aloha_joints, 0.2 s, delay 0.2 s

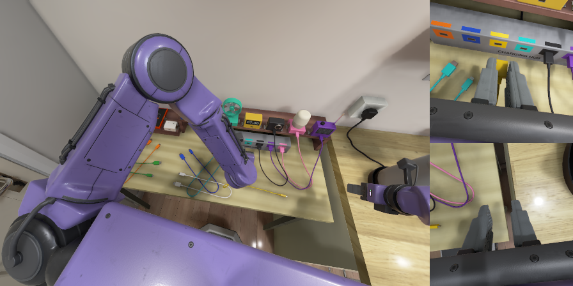R joints 55 109 109 136 59 57 14, 401 -389 148, 43 5 -90, 12 -99 0, 28. L joints 122 -11 40 117 33 75 127, 470 16 102, 76 9 -64, 12 -99 -1, 16. Torso joints 827. Base. Head 16 57. Camera 117 18 679, 52 15 -84, 28 -96 0
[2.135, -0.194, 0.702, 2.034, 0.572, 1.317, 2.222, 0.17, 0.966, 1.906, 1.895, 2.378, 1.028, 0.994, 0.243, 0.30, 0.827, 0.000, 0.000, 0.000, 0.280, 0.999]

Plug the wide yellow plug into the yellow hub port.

[1.996, -0.197, 0.618, 1.934, 0.467, 1.307, 2.250, 0.01, 0.966, 1.907, 1.894, 2.378, 1.029, 0.992, 0.243, 0.30, 0.827, 0.000, 0.000, 0.000, 0.279, 0.999]
